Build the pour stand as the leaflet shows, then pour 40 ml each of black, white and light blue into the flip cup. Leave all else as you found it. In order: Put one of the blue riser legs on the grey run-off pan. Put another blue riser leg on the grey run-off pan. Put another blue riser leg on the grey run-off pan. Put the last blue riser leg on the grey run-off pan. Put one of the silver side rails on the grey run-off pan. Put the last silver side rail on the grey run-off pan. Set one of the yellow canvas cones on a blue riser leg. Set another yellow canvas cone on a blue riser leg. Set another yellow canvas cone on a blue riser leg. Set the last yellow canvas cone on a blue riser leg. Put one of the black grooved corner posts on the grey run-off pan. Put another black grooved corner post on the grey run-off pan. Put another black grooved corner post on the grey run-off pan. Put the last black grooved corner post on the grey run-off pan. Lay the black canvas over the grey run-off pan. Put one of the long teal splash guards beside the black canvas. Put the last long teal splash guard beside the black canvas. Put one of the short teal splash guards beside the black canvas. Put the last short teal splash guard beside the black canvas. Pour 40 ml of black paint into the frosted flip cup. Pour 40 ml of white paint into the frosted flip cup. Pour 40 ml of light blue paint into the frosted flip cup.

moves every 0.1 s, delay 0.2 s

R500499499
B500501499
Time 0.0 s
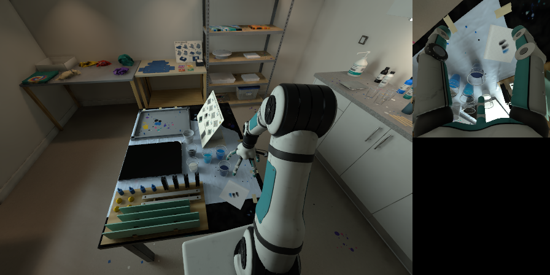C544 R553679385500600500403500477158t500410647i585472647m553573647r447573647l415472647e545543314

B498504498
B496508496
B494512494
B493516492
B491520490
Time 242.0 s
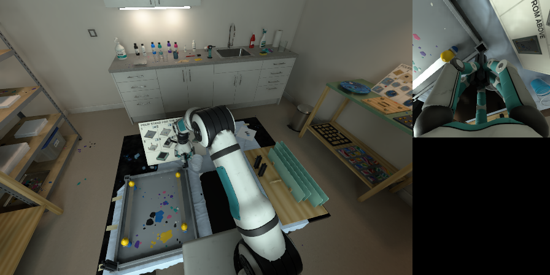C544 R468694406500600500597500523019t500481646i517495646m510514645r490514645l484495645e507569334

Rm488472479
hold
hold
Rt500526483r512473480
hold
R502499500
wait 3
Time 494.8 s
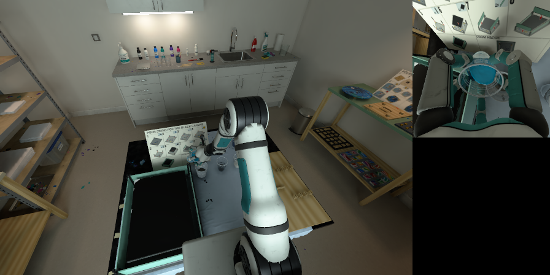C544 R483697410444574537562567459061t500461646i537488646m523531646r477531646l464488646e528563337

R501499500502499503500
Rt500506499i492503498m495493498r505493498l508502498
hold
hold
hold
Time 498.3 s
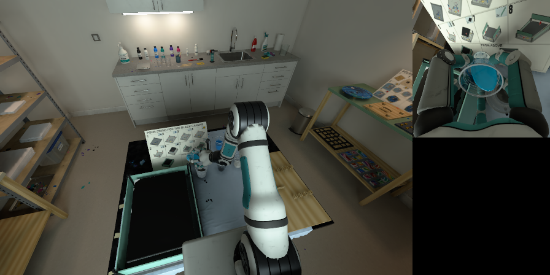C544 R484699411431556546546583468061t500462646i536489646m522532646r477531646l464489646e532570343

R502501498503500505500
R502501498503500505500
R502501499503500505500
R502502499503500505500
R502502498503500505500
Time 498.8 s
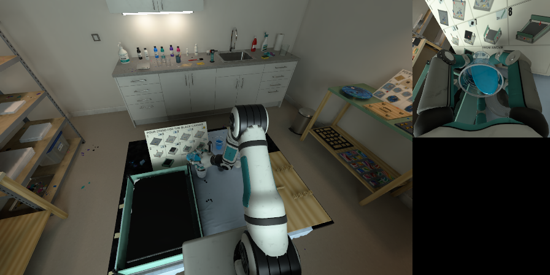C544 R484700411427548549539588473061t500462646i536489646m522532646r477531646l464489646e533574346

R502501498504500505500
R502502498504500504500
R502502499503500504500
hold
R501499499
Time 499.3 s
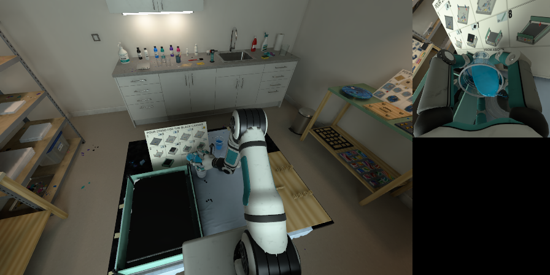C544 R485701410423538552532592479061t500462646i536489646m522532646r477531646l464489646e535580349

hold
hold
hold
hold
hold
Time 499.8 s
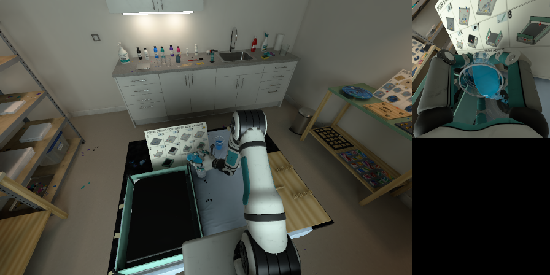C544 R485702410423536552530593480061t500462646i536489646m522532647r477531646l464489646e535581349

hold
hold
hold
hold
hold
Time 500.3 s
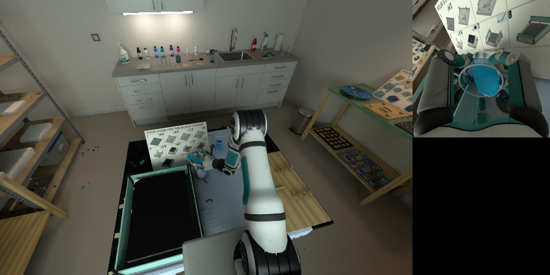C544 R485702410423536552530593480061t500462646i536489646m522532647r477531646l464489646e535581349

hold
hold
hold
hold
hold
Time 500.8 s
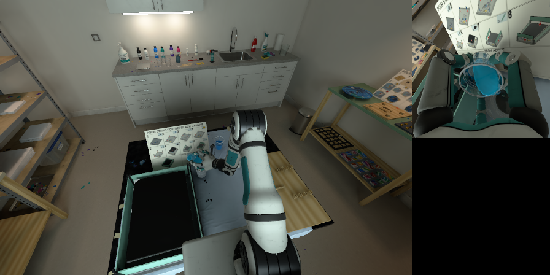C544 R485702410423536552530593480061t500462646i536489646m522532646r477531646l464489646e535581349

hold
hold
hold
hold
hold
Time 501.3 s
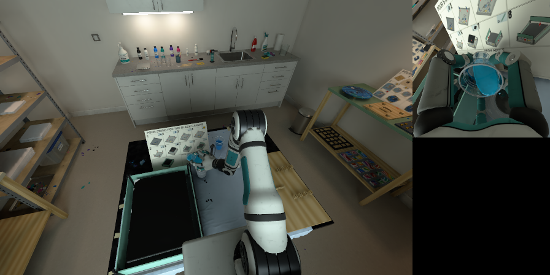C544 R485702410423536552530593480061t500462646i536489646m522532646r477531646l464489646e535581349

hold
hold
hold
hold
hold
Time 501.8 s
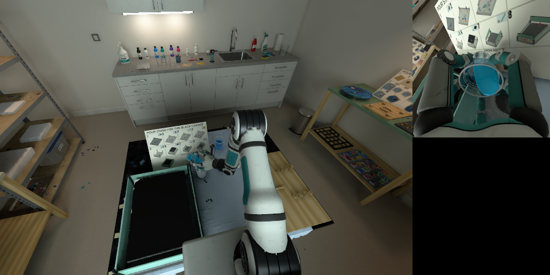C544 R485702410423536552530593480061t500462646i536489646m522532646r477531646l464489646e535581349

hold
hold
hold
hold
hold
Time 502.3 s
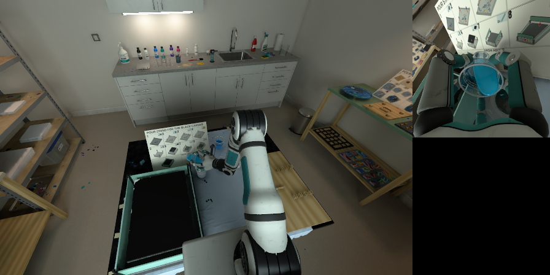C544 R485702410423536552530593480061t500462646i536489646m522532646r477531646l464489646e535581349

hold
R500498499
R499495500496500495500
R498492501493500489500
R497490501491499487500
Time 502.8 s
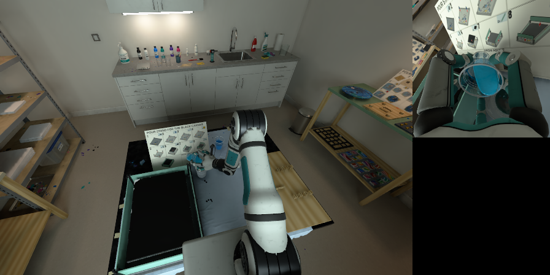C544 R485702410423536552530593480061t500462646i536489646m522532646r477531646l464489646e535581349

R497491501491500487500
R499492502492500488500
R499494501493500490500
R500496500496500493500
R500497500498500496500
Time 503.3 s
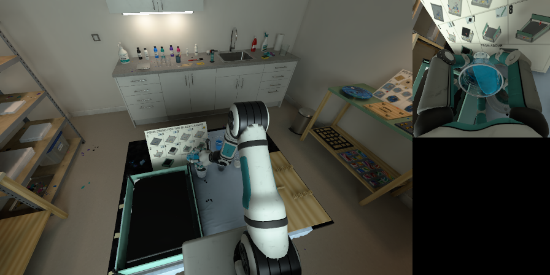C544 R484699411433559545549581467061t500462646i536489646m522532646r477531646l464489646e531569342

R500497499499500498500
hold
R501499499
hold
hold
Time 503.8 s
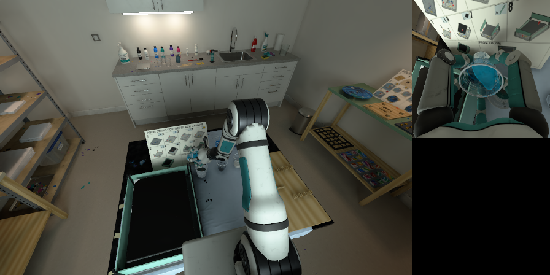C544 R483698411437566542555575464061t500462646i536489646m522532646r477531646l464489646e530565339

hold
hold
hold
hold
hold
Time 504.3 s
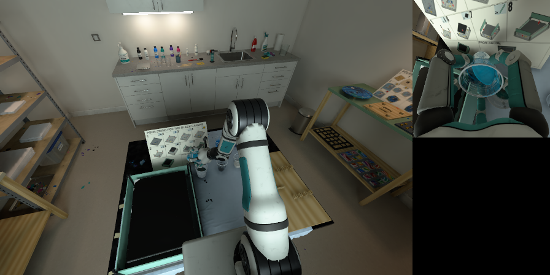C544 R483698411437566542555575463061t500462646i536489646m522532647r477531646l464489646e530566339

hold
hold
hold
hold
hold
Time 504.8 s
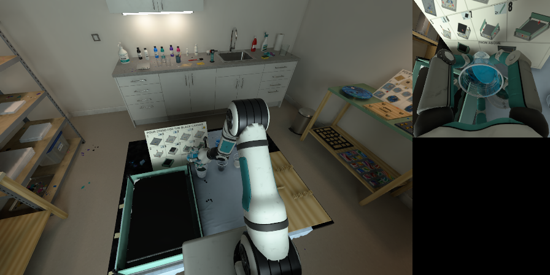C544 R483698411437566542555575463061t500462646i536489646m522532647r477531646l464489646e530566339

hold
hold
hold
hold
hold
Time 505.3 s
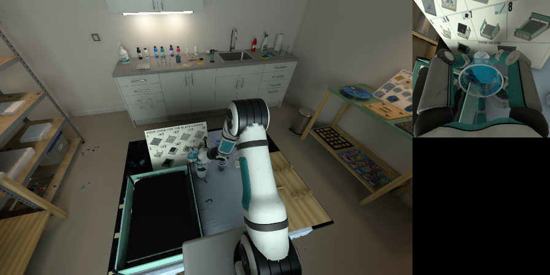C544 R483698411437566542555575463061t500462646i536489646m522532647r477531646l464489646e530566339

hold
hold
R500497499497500496500
R500496500494500492500
R502494502492500489500
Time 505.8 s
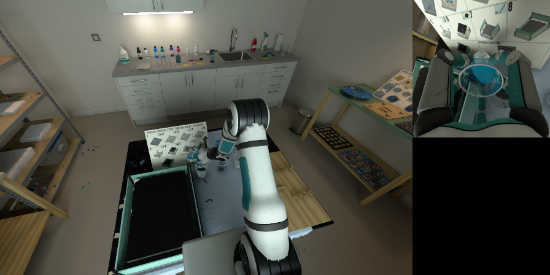C544 R483698411437566542555575463061t500462646i536489646m522532647r477531646l464489646e530566339

R504494504491500488500
R511494508492500488500
R519496513494499489500
R525497516494499490500
R530497519494499490500
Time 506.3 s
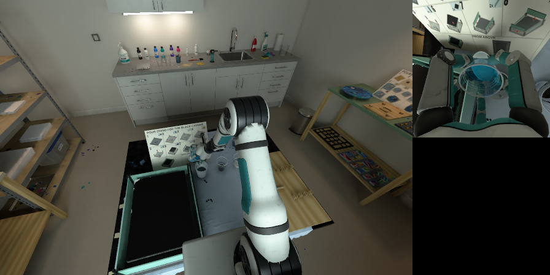C544 R486696413451581532567558455061t500462646i536489646m522532647r477531646l464489646e528562336

R535497522494499489500
R538498524493499489500
R542498526492499488500
R546497529492499487500
R548497530493499487500
